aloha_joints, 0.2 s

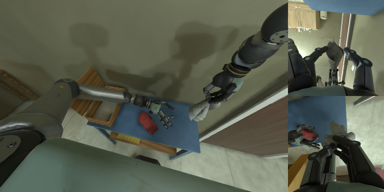R joints 138 41 -125 117 -74 30 -105, 470 -228 366, 1 1 -100, -10 -99 -1, 0, tips 0 -10 145, 23 0 146, 0 6 148, -23 -2 146. L joints 67 39 -107 101 0 21 -33, 466 -86 173, -1 -97 -26, 100 -1 0, 40, tips 0 30 145, 23 -102 129, 0 -28 147, -23 -101 131. Torso joints 788. Base. Camera 128 18 728, 60 14 -79, 23 -97 0
[1.167, 0.677, -1.860, 1.760, 0.002, 0.370, -0.572, 0.32, 0.000, 0.030, 0.145, 0.023, -0.102, 0.129, 0.000, -0.028, 0.147, -0.023, -0.101, 0.131, 2.406, 0.722, -2.173, 2.043, -1.286, 0.524, -1.828, 0.00, 0.000, -0.010, 0.145, 0.023, 0.000, 0.146, 0.000, 0.006, 0.148, -0.023, -0.002, 0.146, 0.788, 0.000, 0.000, 0.000]

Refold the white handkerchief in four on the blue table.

[1.066, 0.595, -1.825, 1.686, 0.094, 0.406, -0.598, 0.32, 0.000, 0.030, 0.145, 0.023, -0.103, 0.128, 0.000, -0.028, 0.147, -0.023, -0.103, 0.129, 2.405, 0.722, -2.173, 2.043, -1.286, 0.524, -1.828, 0.00, 0.000, -0.008, 0.144, 0.023, 0.000, 0.146, 0.000, 0.001, 0.146, -0.023, -0.002, 0.146, 0.788, 0.000, 0.000, 0.000]
